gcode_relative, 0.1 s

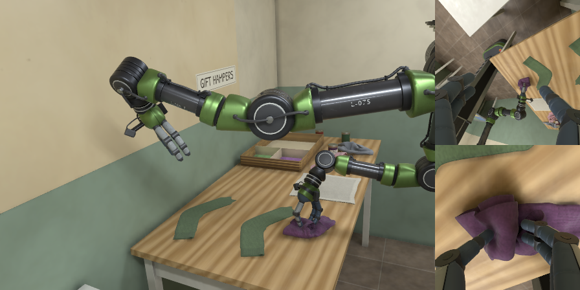R 485 -104 819, 6 9 -99, -52 -85 -10, 42, tips 0 -30 145, 12 29 146, -12 29 146. L 716 330 1217, -42 -21 -88, 76 -62 -21, 100, tips 0 59 145, 12 -58 147, -12 -58 147. Base. Camera 163 1040 1500, 49 -82 -29, -87 -49 -8

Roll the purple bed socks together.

T1 G91 G1 X0.0 Y0.0 Z0.0 A-1.3 B1.2 C0.0 S41.1
T2 G91 G1 X0.0 Y0.0 Z0.0 A0.0 B0.0 C0.0 S100.2
